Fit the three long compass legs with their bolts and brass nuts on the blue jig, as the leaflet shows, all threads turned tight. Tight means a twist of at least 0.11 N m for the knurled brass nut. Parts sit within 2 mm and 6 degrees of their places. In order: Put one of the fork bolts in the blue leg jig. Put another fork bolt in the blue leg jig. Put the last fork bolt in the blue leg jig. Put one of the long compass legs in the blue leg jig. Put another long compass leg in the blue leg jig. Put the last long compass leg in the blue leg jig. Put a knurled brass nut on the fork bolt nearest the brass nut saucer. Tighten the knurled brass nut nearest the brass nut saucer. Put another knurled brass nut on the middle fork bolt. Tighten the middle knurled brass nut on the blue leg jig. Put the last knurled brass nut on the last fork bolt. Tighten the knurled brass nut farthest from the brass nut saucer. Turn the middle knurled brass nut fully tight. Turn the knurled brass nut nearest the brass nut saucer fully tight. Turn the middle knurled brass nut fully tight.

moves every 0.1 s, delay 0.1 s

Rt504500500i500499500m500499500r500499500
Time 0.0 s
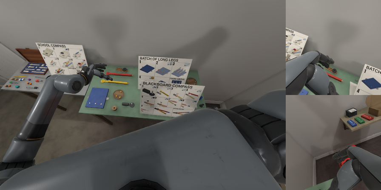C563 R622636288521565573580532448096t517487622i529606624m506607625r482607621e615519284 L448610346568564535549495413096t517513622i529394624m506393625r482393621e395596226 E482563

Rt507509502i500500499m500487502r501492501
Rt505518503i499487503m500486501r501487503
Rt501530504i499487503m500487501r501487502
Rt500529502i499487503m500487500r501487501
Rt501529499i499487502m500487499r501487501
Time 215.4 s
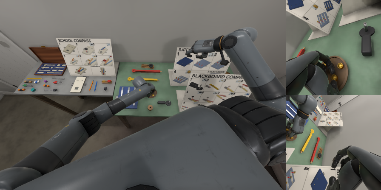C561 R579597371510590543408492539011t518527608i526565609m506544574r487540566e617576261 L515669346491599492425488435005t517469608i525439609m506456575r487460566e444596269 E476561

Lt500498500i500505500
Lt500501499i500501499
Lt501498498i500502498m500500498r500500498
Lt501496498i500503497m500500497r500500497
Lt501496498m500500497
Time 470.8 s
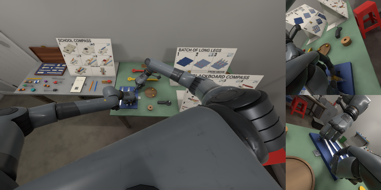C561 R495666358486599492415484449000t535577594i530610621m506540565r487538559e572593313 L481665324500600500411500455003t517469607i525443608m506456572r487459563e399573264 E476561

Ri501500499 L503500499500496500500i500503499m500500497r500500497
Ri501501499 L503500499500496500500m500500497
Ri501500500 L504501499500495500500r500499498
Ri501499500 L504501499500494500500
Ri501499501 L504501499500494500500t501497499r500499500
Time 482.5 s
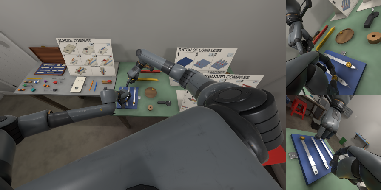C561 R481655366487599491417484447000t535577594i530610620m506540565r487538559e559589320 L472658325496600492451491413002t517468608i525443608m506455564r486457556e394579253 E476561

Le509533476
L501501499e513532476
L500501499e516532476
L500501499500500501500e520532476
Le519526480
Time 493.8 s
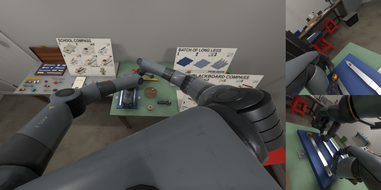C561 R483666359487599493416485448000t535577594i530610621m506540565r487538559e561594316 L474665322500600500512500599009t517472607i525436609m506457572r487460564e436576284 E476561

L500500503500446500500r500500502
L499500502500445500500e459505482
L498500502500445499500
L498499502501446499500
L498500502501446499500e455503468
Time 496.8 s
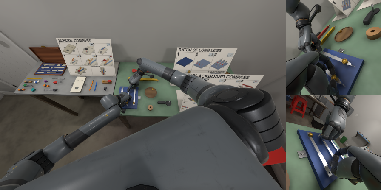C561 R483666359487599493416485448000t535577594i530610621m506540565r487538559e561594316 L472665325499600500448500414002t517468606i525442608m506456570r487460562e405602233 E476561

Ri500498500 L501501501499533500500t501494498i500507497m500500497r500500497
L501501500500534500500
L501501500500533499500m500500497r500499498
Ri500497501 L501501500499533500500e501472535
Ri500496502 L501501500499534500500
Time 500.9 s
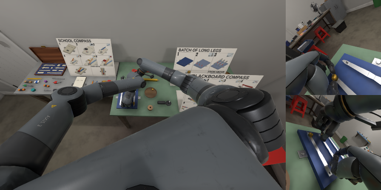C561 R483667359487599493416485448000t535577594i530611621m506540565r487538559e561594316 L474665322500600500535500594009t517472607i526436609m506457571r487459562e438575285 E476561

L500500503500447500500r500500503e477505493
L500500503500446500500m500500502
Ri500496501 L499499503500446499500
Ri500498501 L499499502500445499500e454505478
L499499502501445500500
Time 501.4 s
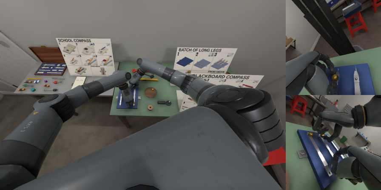C561 R483666359488599493416485448000t535577594i530610620m506540565r487538559e561594315 L474665324499600500433500574009t517472607i526436609m506456575r487460566e420578277 E476561

L498500502501446500500
Ri500497502 L498500501501446499500e458501467
Ri500495502 L497500501501447499500
Ri500496502 L498500500501450499500e470503467
L499500499501454499500e480517461
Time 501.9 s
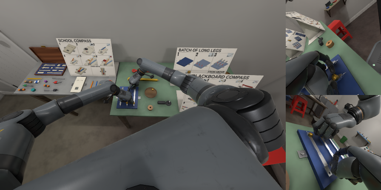C561 R483666359487599493416485448000t535577594i529609621m506540565r487538559e561594316 L472665325499600499401498485009t517472607i526436609m506456575r487460566e399579260 E476561

L500500499501456499500
Ri500497501 L500500499502457500500e501537453
L500500498502457500500
L499500498502460500500
L499501499502465501500
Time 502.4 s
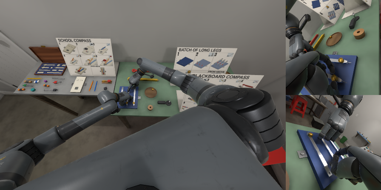C561 R483666359487599492416485448000t535577594i529609621m506540565r487538559e562594316 L472664324501600499441500419009t517472607i526436609m506456575r487460566e402598237 E476561

Ri500498501 L500501500501476501500
hold
L500500501501498501500
hold
Li500501500
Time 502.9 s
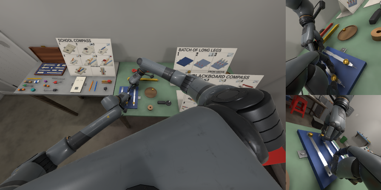C561 R483666359487599492416485448000t535577594i530610621m506540565r487538559e561594316 L472665324500600500460500408009t517472607i526436609m506456575r487460566e407604231 E476561

Lt500495501i499505500
hold
Lt500496500i499505500
Lt500503500i499505500
Ri500498500 Lt501501499i500501499
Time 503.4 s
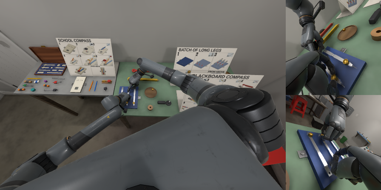C561 R483666359487599492416485448000t535577594i530610621m506540565r487538559e562594316 L472665324500600500460500408003t517469608i525442610m506456575r487460566e408604231 E476561

Lt501497498i500503498m500500498r500500499
Lt501495497i500503497m500500497r500500497
Lt500498499i500501499m500500497
Ri500497501 L500500500500505500500t500497499i500503499m500500497r500500497
Ri500496501 L501500500500512500500m500500497r500500497
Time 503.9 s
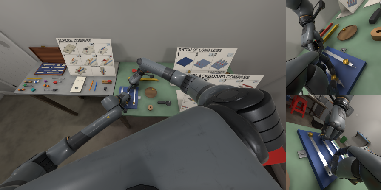C561 R483666359488599493416485448000t535577594i530610620m506540565r487538559e562594316 L472665324500600500458500409003t517469607i525442609m506456571r487460563e407603232 E476561

L501500501500521500500m500500497
Ri500496502 L501500501499529499500m500500497r500499498
Ri500495502 L501500501499532499500r500499498
Ri500496502 L501500501500533500500t501496499i500504498m500500498r500499498
Ri500497501 L501499501500534500500t501495499m500500497r500499498
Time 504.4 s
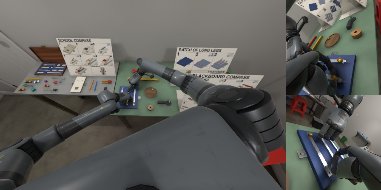C561 R483666359488599493416485448000t535577594i529609621m506540565r487538559e562594316 L473665324500600500423500437003t517469607i525443609m506456567r487459560e399592243 E476561

Ri500498501 L500500501499534500500i500505498r500499498
L501500500499534500500t501494498i500506497m500499498r500499498
L501500500499534500500t501494498
L502500500499534499500m500499499
L502499500499534499500r500500499
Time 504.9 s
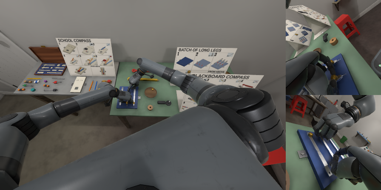C561 R483666359487599493416485448000t535577594i530610621m506540565r487538559e561594316 L473665324500600501400500501003t517468607i525442609m506455564r486457557e401578263 E476561

L502499499499534500500
L502499499499534500500
L502500499499534500500t501493498i500508496
L501500499499534500500
L501500499499534501500
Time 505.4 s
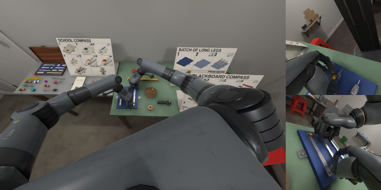C561 R483666359487599492416485448000t535577594i530610621m506540565r487538559e562594316 L474665324501600500420500560002t517468607i525443609m506455564r486457556e414579274 E476561

L501500499500534501500e530495519
Ri500498501 L501500499500534500500
L500500499500534500500
L500500499500534501500
L500500499500533501500
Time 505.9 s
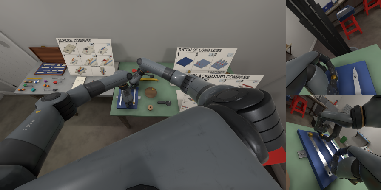C561 R483666359487599493416485448000t535577594i530610621m506540565r487538559e562594316 L474665323501600500471500596002t517468608i525443609m506455564r486457556e429577281 E476561

L500500499500533501500e522495508
L500500499500534501500
L500500499500534501500
L500500499500534500500
L500501499501530500500e506494504
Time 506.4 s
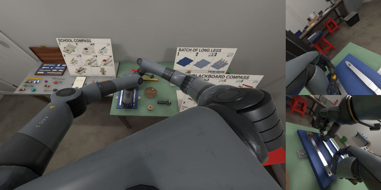C561 R483666359487599492416485448000t535577594i530610621m506540565r487538559e561594316 L473665322501600499532500595002t517468608i525442609m506455564r486457556e438575284 E476561

L499501499501524501500
L500500499500515501500
L501500500500506500500
hold
hold
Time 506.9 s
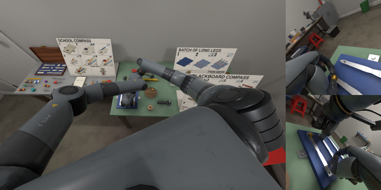C561 R483667359487599492416485448000t535577594i530610621m506540565r487538559e561594316 L473666322500600500554500584002t517468608i525442609m506455564r486457556e438574285 E476561

Lt501496498i500506497
Lt500499499i500502499
Lt500501500i500499500
Lt500501500i500498500
Lt500502500i500498500
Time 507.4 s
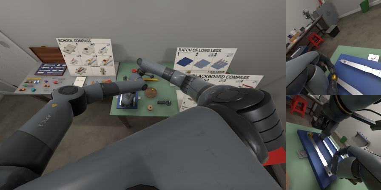C561 R483667359487599492416485448000t535577594i530610621m506540565r487538559e561594316 L473665322500600500553500584004t517469608i525441610m506455564r486457556e438574285 E476561

Lt500503500i500498500
Lt500504500i500496500
Lt500501500
Li500497500m500501504r500501504
Lm500500506r500501505
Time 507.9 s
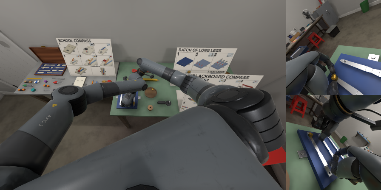C561 R483667359487599492416485448000t535577594i530610621m506540565r487538559e561594316 L473666322500600500553500584009t517472608i525436610m506455565r487458557e438574285 E476561

L500500500500497500500m500500506r500501505
Ri500498500 L500499500500487500500i500500499m500500506r500501505
L500498501500474500500m500501505r500501505
L500499502500460500500r500501504
Ri500497501 L501500502500450500500m500500502e483505495
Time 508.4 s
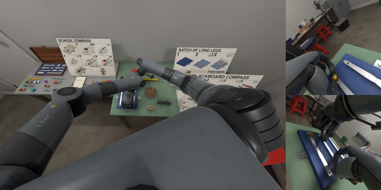C561 R483667359487599493416485448000t535577594i530610620m506540565r487538559e561594316 L474665322500600500529500596009t517471608i526436609m506456573r487459565e437575284 E476561

Ri500496501 L500500502500446500500m500500501r500500501
L500499503500445500500
Ri500496502 L499499503500445499500e458505482
Ri500496502 L498500503501446499500
L498500502501446499500
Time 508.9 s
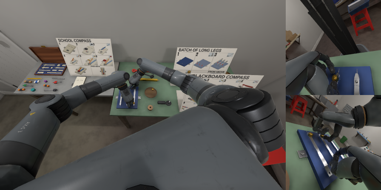C561 R483667359487599493416485448000t535577594i529610621m506540565r487538559e561594315 L474665324499600500427499568009t517471608i526436609m506456575r487460566e418578276 E476561

Ri500497501 L498500502500446499500e456502469
L498500502500447500500
Ri500498501 L497500501501448500500
L498500499501451499500e472507464
L499500499502455499500e483520460
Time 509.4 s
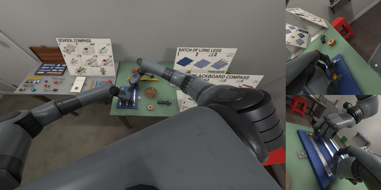C561 R483666359487599492416485448000t535577594i530610621m506540565r487538559e561594316 L472665325499600499403499478009t517471608i526436609m506456575r487460566e398579259 E476561

L500501498502457500500
L500500498501457500500
L500500499501458500500
L500501499502462500500
L499501499502469501500
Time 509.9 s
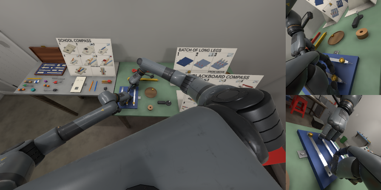C561 R483666359487599492416485448000t535577594i529610621m506540565r487538559e561594316 L472665324501600499446499416009t517471608i526436609m506456575r487460566e402598237 E476561

Ri500498501 L499501500502482501500
Ri500498501 L500500500501493501500
R500502500
hold
Lt501498500i500502500
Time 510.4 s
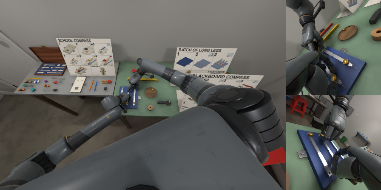C561 R483666359487599492416485448000t535577594i530610621m506540565r487538559e561594316 L472665324500600500461500408009t517471608i526436609m506456575r487460566e407603232 E476561

Lt500496500i499505500
Lt500496500
Li500505500
Lt500503500i499505500
Lt501501499i500501499
Lt501497498i500502498m500500498r500500498
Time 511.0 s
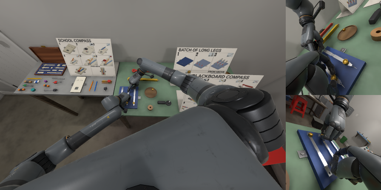C561 R483666359487599492416485448000t535577594i530610621m506540565r487538559e561594316 L472665324500600500460500408004t517470608i525442609m506456575r487460566e407603232 E476561

Lt501495498i500502498m500500497r500500497
L500500500500502500500t500498499i500501499m500500497
L500500501500508500500t500497499i500502499m500500497r500500497
L500500501500516500500i500503499m500500497r500500497
L501500501500524499500m500500497
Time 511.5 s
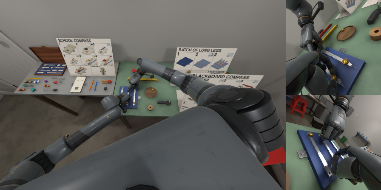C561 R483666359487599493416485448000t535577594i530610621m506540565r487538559e561594316 L472665324499600500453500412003t517468607i525442608m506456571r487460563e404600235 E476561

Ri500498500 L501500501500530499500t500496500m500500497r500500497
L501500501500533500500t501496499i500504498m500500497
L501500501499534500500t501495499i500505498m500500497r500499497
Ri500498501 L501500501499534499500t501494498m500500497e496463541
Ri500497501 L501500501499534500500i499506497
